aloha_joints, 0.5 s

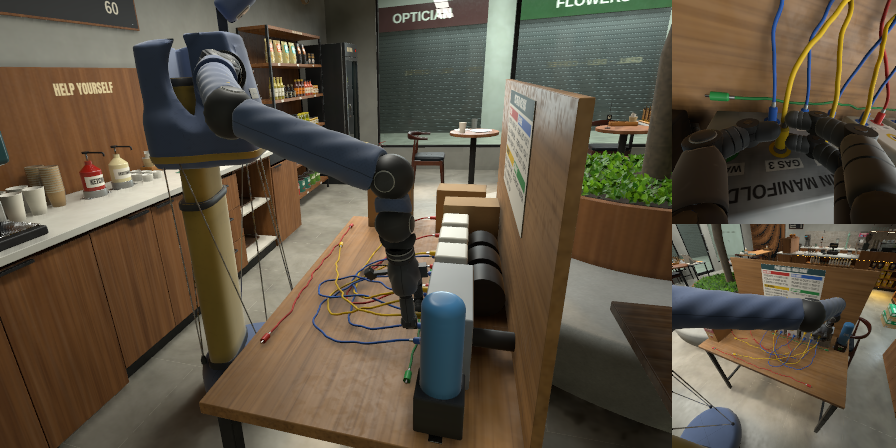R joints 59 72 -75 50 -68 18 -12, 666 -911 105, 18 22 -96, 15 96 25, 4, tips 0 -16 158, 15 10 161, -15 12 160. Torso joints 913. Base. Camera 544 -1743 637, -5 94 -34, 100 4 -5
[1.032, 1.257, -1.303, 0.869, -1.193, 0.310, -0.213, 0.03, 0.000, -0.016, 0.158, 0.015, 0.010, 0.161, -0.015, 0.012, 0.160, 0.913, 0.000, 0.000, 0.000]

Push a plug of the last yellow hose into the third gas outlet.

[1.076, 1.180, -1.333, 0.680, -1.256, 0.415, -0.334, 0.00, 0.000, 0.003, 0.146, 0.015, -0.007, 0.150, -0.015, -0.005, 0.150, 0.913, 0.000, 0.000, 0.000]
